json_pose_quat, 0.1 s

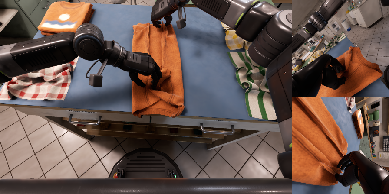R 714 -80 886, 47 -23 -85, 17 97 -17, 18, tips 15 30 124, 21 64 125, 4 63 125, -13 64 122, -28 66 109. L 379 -8 893, 0 -22 -97, -1 97 -22, 19, tips 15 -30 124, 21 -63 125, 4 -64 125, -13 -65 122, -28 -66 109. Base. Head 0 56. Camera 113 1 1297, 47 0 -88, 0 -100 0
{"right": {"position": [0.714, -0.080, 0.886], "rotation": [0.251, 0.061, 0.961, -0.103], "gripper": 0.018, "thumb": [0.015, 0.030, 0.124], "index": [0.021, 0.064, 0.125], "middle": [0.004, 0.063, 0.125], "ring": [-0.013, 0.064, 0.122], "little": [-0.028, 0.066, 0.109]}, "left": {"position": [0.379, -0.008, 0.893], "rotation": [0.001, -0.003, 0.994, -0.113], "gripper": 0.019, "thumb": [0.015, -0.030, 0.124], "index": [0.021, -0.063, 0.125], "middle": [0.004, -0.064, 0.125], "ring": [-0.013, -0.065, 0.122], "little": [-0.028, -0.066, 0.109]}, "base": [0.000, 0.000, 0.000], "head": [-0.002, 0.979]}

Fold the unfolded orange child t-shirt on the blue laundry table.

{"right": {"position": [0.714, -0.078, 0.886], "rotation": [0.250, 0.058, 0.963, -0.077], "gripper": 0.023, "thumb": [0.015, 0.027, 0.124], "index": [0.021, 0.066, 0.125], "middle": [0.004, 0.066, 0.125], "ring": [-0.013, 0.066, 0.122], "little": [-0.027, 0.069, 0.109]}, "left": {"position": [0.379, -0.007, 0.892], "rotation": [0.001, -0.002, 0.996, -0.087], "gripper": 0.024, "thumb": [0.015, -0.026, 0.124], "index": [0.021, -0.067, 0.125], "middle": [0.004, -0.067, 0.125], "ring": [-0.013, -0.068, 0.121], "little": [-0.028, -0.069, 0.109]}, "head": [0.000, 0.978]}
